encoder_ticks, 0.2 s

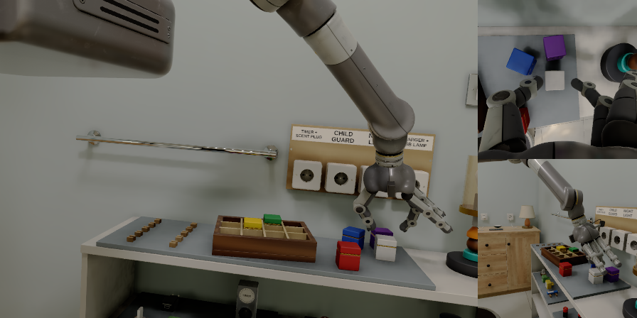R joints 9 80 -29 60 58 37 6, 807 -289 104, 42 -5 -91, 16 -98 13, 53, tips 0 -40 175, 30 122 159, 0 37 178, -30 125 157. Torso joints 945. Camera -190 -338 323, 90 43 -9, 43 -90 7
2148,2953,1715,2728,2706,2469,2111,53,0,-40,175,30,122,159,0,37,178,-30,125,157,945

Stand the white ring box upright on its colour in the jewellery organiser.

2152,2967,1717,2714,2708,2466,2115,54,0,-39,176,30,125,156,0,37,178,-30,124,157,945
